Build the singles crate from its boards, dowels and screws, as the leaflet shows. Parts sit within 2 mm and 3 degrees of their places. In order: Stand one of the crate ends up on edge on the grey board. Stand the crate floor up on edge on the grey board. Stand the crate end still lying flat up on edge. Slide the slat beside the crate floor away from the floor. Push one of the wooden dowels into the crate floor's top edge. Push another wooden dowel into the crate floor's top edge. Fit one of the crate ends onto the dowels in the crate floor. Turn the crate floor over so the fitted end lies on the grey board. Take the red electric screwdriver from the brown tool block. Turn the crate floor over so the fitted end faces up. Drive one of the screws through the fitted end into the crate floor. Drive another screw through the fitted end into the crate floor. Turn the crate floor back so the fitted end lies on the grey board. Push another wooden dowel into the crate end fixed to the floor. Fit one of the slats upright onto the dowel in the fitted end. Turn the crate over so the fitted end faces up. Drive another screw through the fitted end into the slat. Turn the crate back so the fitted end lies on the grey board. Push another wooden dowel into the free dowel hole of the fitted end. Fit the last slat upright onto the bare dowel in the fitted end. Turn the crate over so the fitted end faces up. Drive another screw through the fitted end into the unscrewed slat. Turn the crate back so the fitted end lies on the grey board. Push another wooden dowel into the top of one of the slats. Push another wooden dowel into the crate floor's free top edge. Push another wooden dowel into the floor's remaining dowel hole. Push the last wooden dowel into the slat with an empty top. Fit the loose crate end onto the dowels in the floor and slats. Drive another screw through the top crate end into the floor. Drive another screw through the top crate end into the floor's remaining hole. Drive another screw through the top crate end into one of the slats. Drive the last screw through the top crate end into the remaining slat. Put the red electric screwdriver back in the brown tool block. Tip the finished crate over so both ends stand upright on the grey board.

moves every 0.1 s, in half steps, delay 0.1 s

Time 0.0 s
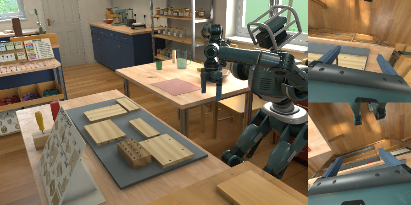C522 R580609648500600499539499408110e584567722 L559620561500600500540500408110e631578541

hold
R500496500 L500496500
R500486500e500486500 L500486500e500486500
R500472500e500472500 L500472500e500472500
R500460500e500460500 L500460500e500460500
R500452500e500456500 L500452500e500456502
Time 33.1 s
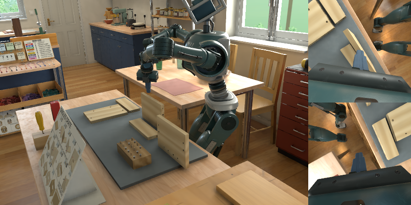C522 R485632703499596473403493478000e534570772 L484633625501596526596507472000e505556541

hold
hold
hold
hold
R496502501 L498500500
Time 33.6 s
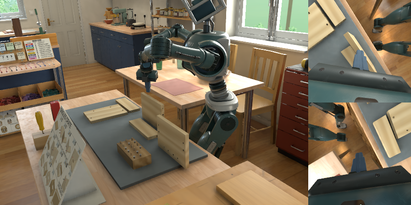C522 R486632704499596474402493480000e537570773 L484633626501596527595507470000e502556543

R481510496498500502500 L484500504
R461520491495498507500 L467502508502498500500
R437534484493498509500 L449506513504496499500
R421542480491498511500 L436510516504496499500
R413546479492498513500 L428518519504492499500
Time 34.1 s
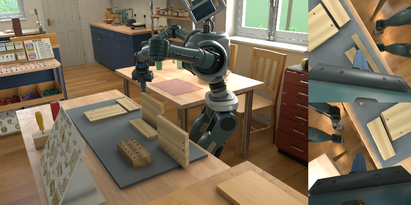C522 R476637702495595470403488479000e532570771 L476633628501596528596507472000e500558545

R409546480490498515500e448512472 L428528523504488499500
R409548480490498515500e447516469 L437542524504484499500
R409548480490500515500e447520465 L445554525502480500500
R409548480490500515500e449532464 L451562527500476500500
R407546480492498515500 L457566528498474500500
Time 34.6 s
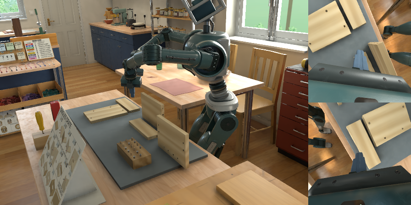C522 R452650696483591462406474479000e518575763 L459644635498595530599506485000e493565554

R409548480492498515500 L461570529498470500500
R408546478490500517500 L465570529496468501500
R409544480490500517500 L465566529496468502500
R413544481492500515500 L465560527496470502500
R427536485494500513500 L471548522496474501500
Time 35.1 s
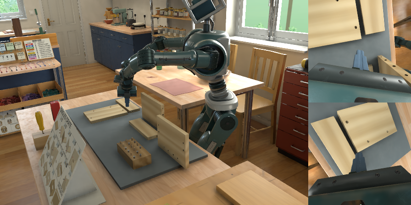C522 R428662691472585455410460480000e505587751 L449662643491596526599506512000e486573568

R446526489495500511500 L478532517498480500500e493510539
R471512494 L489516509e497502523
R490504497 L496504502500496502500e499502506
hold
hold
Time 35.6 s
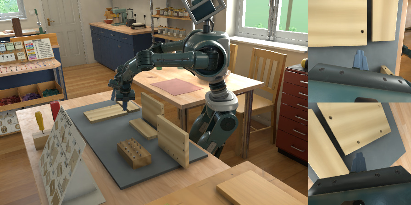C522 R418667689468582452413455482000e501595743 L445668646487596524597507524000e484577576

R500514500 L502514502
R500526498e493510489 L502528504
R499536496 L501536504
R498534498 L499536504
R502530498 L501532504
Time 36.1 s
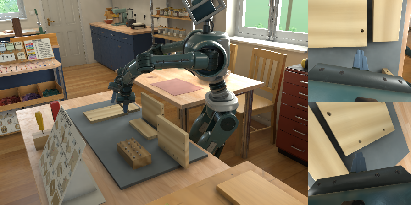C522 R418672689468582452413455482000e500597742 L445673646487596524597507524000e484580577

R501522496 L499522506
R503512492 L497512506
R503506494 L495506507
hold
L500500502
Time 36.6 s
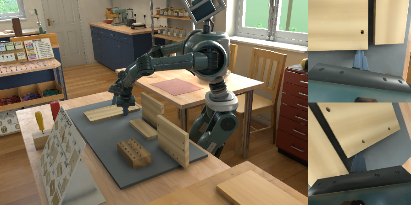C522 R419676688467582452413455482000e500600740 L445678648487596524597507524000e484584580

hold
hold
R501500496 L498500502
R505500491 L497500506
R508500487 L494500513
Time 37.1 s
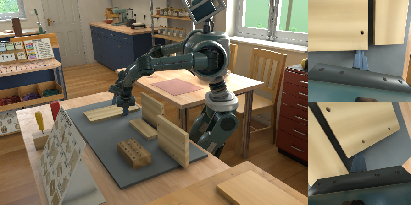C522 R419676687467582453413455482000e500600740 L445678648487596523597507524000e483584580

R510500483 L492500517
R511502478 L491496521
R513502474 L491494521
R514496470 L489486524504502503500
R516484470496494497500 L489474524
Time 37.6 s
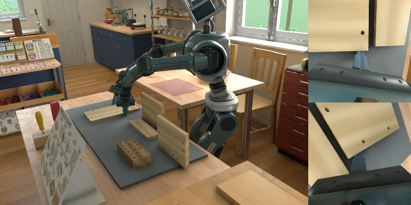C522 R419676688465582455413454483000e500599741 L444678648489597521597506524000e483585582

R516464468 L487454524
R518446467 L487436522
R514432466 L485422522
R511428464 L483414522
R509426462 L483412522
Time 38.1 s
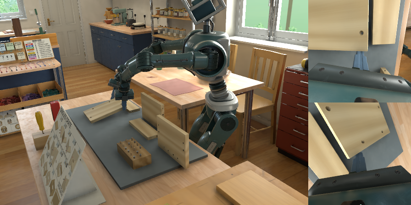C522 R418661688464582456413453483000e500590744 L443664648490598519597506524000e484576580

R509426462 L481414521
R507428461 L480418519
R505432459 L478420517
R504438457 L478424515
R503440457 L476428515
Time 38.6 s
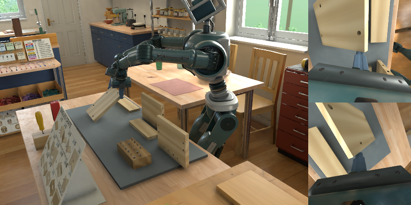C522 R416645686464582456413453483000e500583745 L441647647490598519597505524000e485569577

R501444458 L476434515
R499448458 L474438514
R496454456 L471444512
R496458456 L471450512
R496462454 L471456512
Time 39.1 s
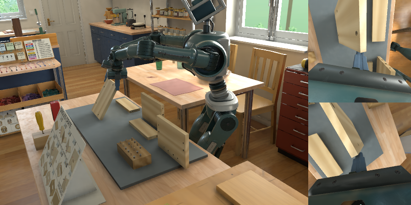C522 R411631684465582456413454483000e498577741 L437633645490598519597505524000e486563575

R494468454 L471460512
R492476453 L469466510
R490480451 L465472507
R490482457 L467476512
R498486470 L475478527
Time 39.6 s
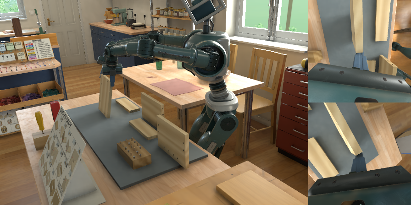C522 R405624681465582456413454483000e495576735 L430627641490597520597506524000e487562575

R499488490 L478480545
R493492507 L474482562
R486496518 L469488569
R483500522 L467494569
R484502518 L472498562
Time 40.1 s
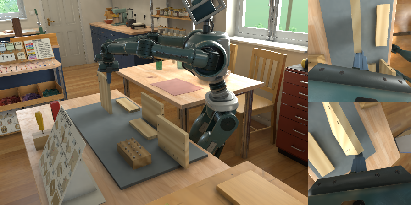C522 R400623689465582455413454483000e493577731 L425624650489597520597506524000e485564585

R489506507496494497500 L480500549
R498506496 L486500534
hold
hold
R507498477
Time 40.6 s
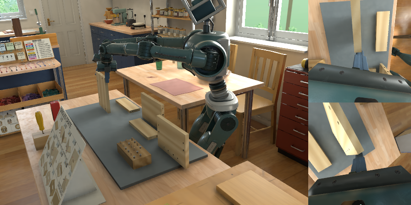C522 R397624695466582455413454482000e491579725 L421625656489597521597506524000e485568596

hold
hold
hold
R509504477 L498500514
R509510477 L498506514
R509514477 L498512514
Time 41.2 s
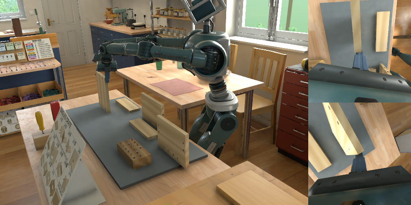C522 R397624695466582455413454482000e490579725 L421625656488597521597506524000e485568595

R509512477 L496510515
L498510512
hold
R507504475
hold
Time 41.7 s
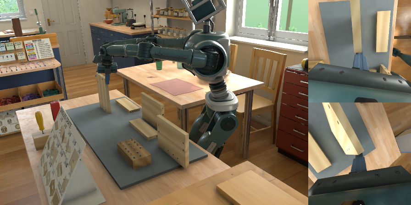C522 R397626695466582455413454482000e491580725 L421628656488597521597506524000e485569595

hold
R506502483 L499498506
R502502488 L504498501
R501502492 L504498498
R498498500 L503496496
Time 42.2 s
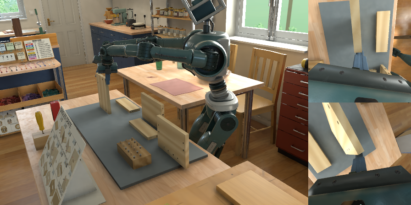C522 R396627695467582453413454481000e490581722 L422628656488597522597507524000e485569593

R493492509 L507490489
R492482515e488496437 L508480483
R496474513e489492431 L508464483
R501480508e494492454 L508452485
L507464491
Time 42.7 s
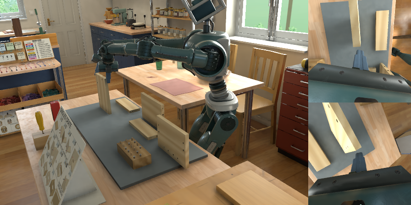C522 R395623697467582452413454481000e487580711 L423624653487596523597507524000e485565588

hold
hold
hold
hold
hold
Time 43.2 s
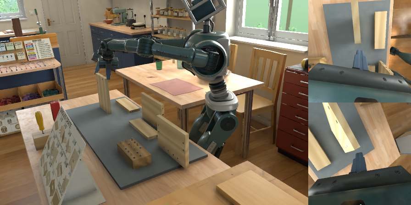C522 R396622697468582452413455481000e487580710 L424619652487596523597507524000e486563587

hold
R497500506498502502500e506500548 L498500500500494502500
R503500508495502505500 L496498501501486504500
R511500511491502507500 L494496503499484504500
R513500510491500507500 L496496502499484504500
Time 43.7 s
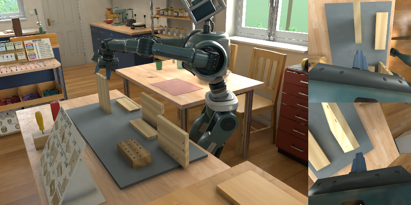C522 R395622698466581452413453483000e489580720 L424619652485596523596508528000e486562586

R509496509491500509500 L494498501499478506500
R506482503488500518500 L486496500500458512500
R502472498487500526500 L484492502500448516500
R493470489491500525500 L486490504500452516500
R486476484496498517500 L490494501502466512500
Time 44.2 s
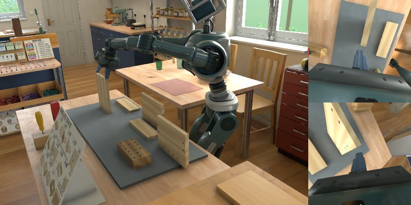C522 R397619700455570445421440488000e497581739 L421618652471594516582516555000e487558588

R490488487 L494500501503482506500
R497498494498500502500 L498500498
R500500500
hold
R502492502502500500500 L500502500498500500500
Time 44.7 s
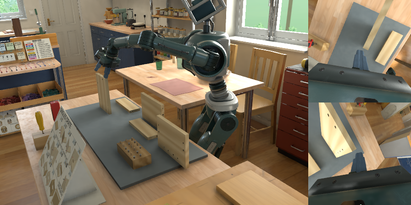C522 R396616697450565443426434489000e497581740 L420617652464593511571519568000e488555589

R506476503 L498510498498500502500
R512456502502500502500 L498520498497500504500
R516442498504498501500 L498528496495500507500
R515450492 L495534495495500509500
R506488485500496500500 L493540495493498511500e499502510
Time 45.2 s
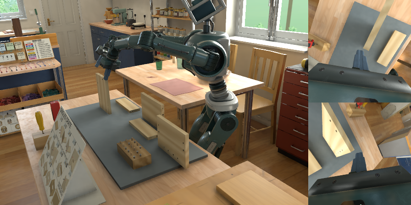C522 R398608698450566444426434487000e499577743 L420621652461592509570523567000e488556590

R494532483 L493546493494498513500e498502514
R484570486498498498500 L493550495492498513500
R479590491498498498500 L493550493492498513500
R477598493 L493548493492498513500e493524509
R477596495 L493546493494498513500e490532501
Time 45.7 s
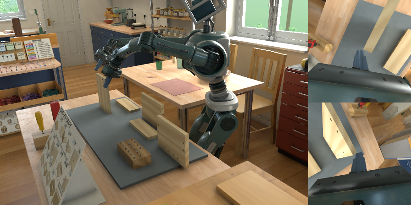C522 R396617694452566443426434486000e496582739 L418633650451587502566535566000e487558593

R482630500505498495500 L493542495493498511500e490538497
R482664504 L488542498495500507500e492532501
R486514504500500498510 L488506504501500496500e501496496
R479458491493502507505
L506476499502500500500
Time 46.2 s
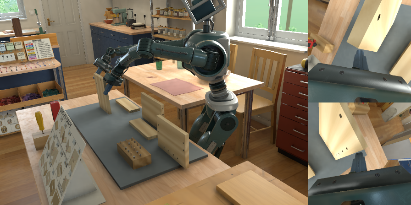C522 R391626693450561439428431490003e494588733 L416642650446584498563542565000e485564593

hold
hold
L498502500
hold
hold
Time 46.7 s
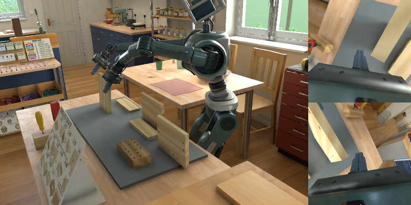C522 R391620693448560439430429491000e494586734 L417639650446584499563541566000e486563593

hold
hold
hold
hold
hold
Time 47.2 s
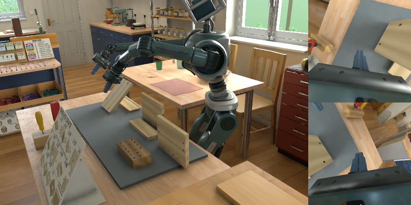C522 R391620693448560439430429491000e494586734 L417639649446584499563541566000e486563593

hold
hold
hold
hold
hold
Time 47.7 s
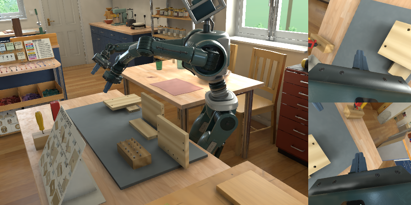C522 R391620693448560439430429491000e494586734 L417639649446584499563541566000e486563593

hold
R515512510500500498500 L513508508502500498500
R533526520503500496500 L531516518505500493500
R551542534505498493500 L549524532507500489500
R561550538507498489500 L561528538510500485500
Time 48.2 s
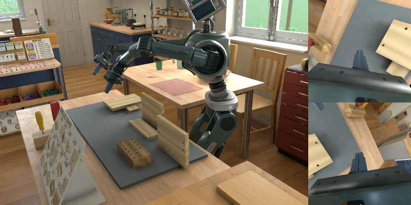C522 R394623695449561439429431490000e496587738 L420641651448585500564539566000e486563593

R568556544507498489500 L568534542510500483500
R570556543507498489500 L572536543510500483500
R572560545506498487500 L574536545512500482500
R572560545506498487500 L572534545512498482500
R572558545509498489500 L572534545512498482500
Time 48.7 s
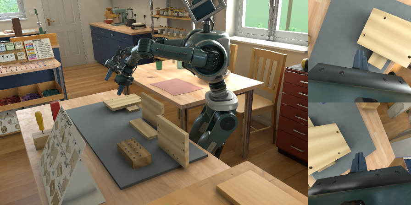C522 R413639707457570443422440485000e511590757 L440650663462592509569521570000e485567595

R572558545509498489500 L574536545510500483500e500514516
R570556545507498489500 L574536545510500483500
R570558545507498489500 L572534543510500483500
R570558543507500489500e540496529 L570532543510500483500
R568554542507500489500e538494525 L566530540510500483500
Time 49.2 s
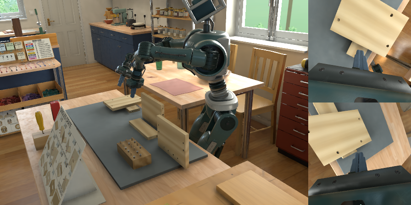C522 R431652718464577447417448480000e521592765 L457658674476596517570505571000e485571599

R555542535507498491500e531502518 L553524533508500487500
R540532525505498491500 L539518523505500491500
R522518513 L522510511
L506504503502500498500
hold
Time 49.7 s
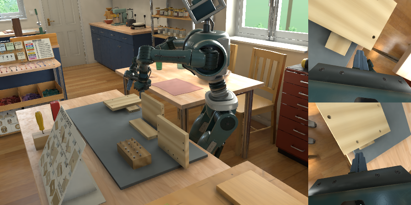C522 R443663726470582451414455478000e528591769 L470664681486596522570494571000e485576603

hold
L500500500
hold
R500506498 L500506502
R499518496 L502518504
R499530496 L503530506
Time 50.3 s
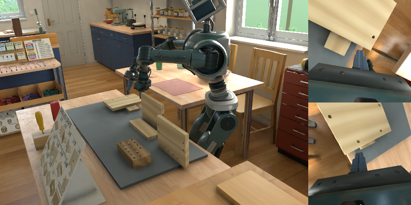C522 R443663726470582451414455478000e528592769 L470664681486596523570493571000e485576603

R499534496 L503534506
R501532496 L501532506
R503526496 L499526504
R503516494 L497518504
R503508494 L497508506
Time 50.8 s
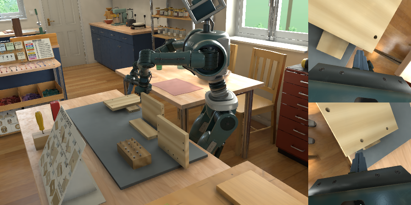C522 R444672724470582451414455477000e526595767 L470673683486596523570493571000e486582606

R503502496
L498500502
hold
R500500498
hold
R501500496 L498500502
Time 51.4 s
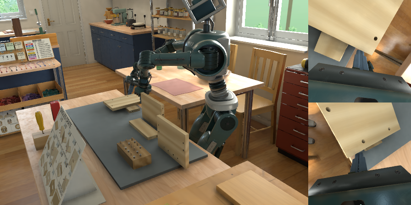C522 R444672724470582451414455478000e527595767 L470673684486596523570493571000e486583606

R505500491 L495500509
R506500487 L494500513
R510502483 L492498515
R511502478 L490496517
R513502476 L488496520
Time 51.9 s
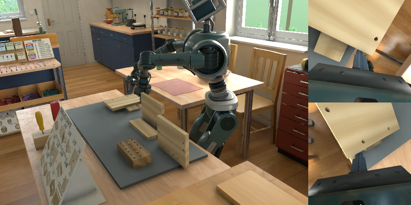C522 R444672724468582453414454478000e527595768 L470674684487597521570494571000e486583607

R513498476 L488492520
R513492474 L488486520
R511482472 L486474520506500503500
R510472468 L484460518
R506456467 L478446515
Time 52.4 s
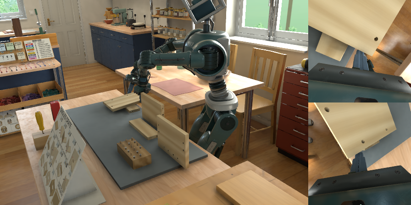C522 R443668724467582454414454479000e528593769 L469670684489597519570494571000e486582607

R501440464 L473430512
R495430460 L467418508
R490428457 L462416505
R484432452 L458418501
R479434448 L456422500
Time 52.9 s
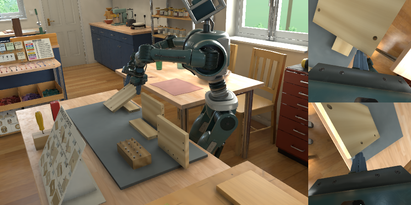C522 R439652721467582454414454479000e527588769 L464654681489598519570494571000e485574603

R475438447 L451426498
R471440445 L449430495
R468444442 L442434491
R464450440 L440438490
R460454439 L438444488
